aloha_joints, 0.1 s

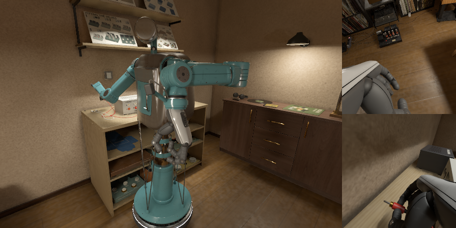R joints 47 14 79 83 110 66 -89, 220 -763 918, 17 -52 -84, -95 -30 -1, 1, tips 18 35 105, 19 57 107, 6 45 63. L joints 100 106 -94 106 -103 84 -56, 336 593 1028, 43 -32 -84, 38 -78 50, 12, tips 17 -28 106, 17 -66 108, 6 -44 74. Torso joints 346. Base. Camera 538 953 1276, -51 -81 -29, -85 53 1
[1.751, 1.848, -1.645, 1.850, -1.806, 1.464, -0.971, 0.13, 0.017, -0.028, 0.106, 0.017, -0.066, 0.108, 0.006, -0.044, 0.074, 0.812, 0.252, 1.372, 1.447, 1.921, 1.156, -1.547, 0.01, 0.018, 0.035, 0.105, 0.019, 0.057, 0.107, 0.006, 0.045, 0.063, 0.346, 0.000, 0.000, 0.000]

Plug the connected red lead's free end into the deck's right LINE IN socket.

[1.752, 1.849, -1.645, 1.849, -1.805, 1.463, -0.972, 0.13, 0.017, -0.028, 0.107, 0.017, -0.066, 0.108, 0.006, -0.044, 0.073, 0.886, 0.180, 1.293, 1.581, 1.857, 1.247, -1.607, 0.00, 0.019, 0.045, 0.100, 0.021, 0.046, 0.100, 0.006, 0.045, 0.062, 0.346, 0.000, 0.000, 0.000]
